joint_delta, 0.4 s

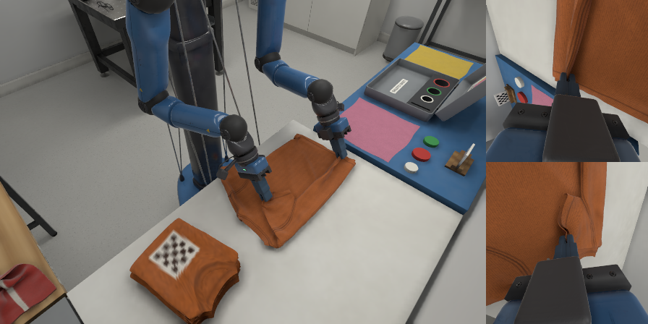R joints -10 -23 126 -6 -69 -80, 418 -180 32, 58 0 -82, 82 0 58, 3. L joints -19 -9 116 -11 -73 -72, 486 121 31, 57 0 -82, -82 1 -57, 4. Torso joints 659. Base. Camera 720 -577 738, -47 47 -75, 71 70 0

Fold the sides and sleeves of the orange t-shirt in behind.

R503498501501502498502 L499496503500501501502 B500500500
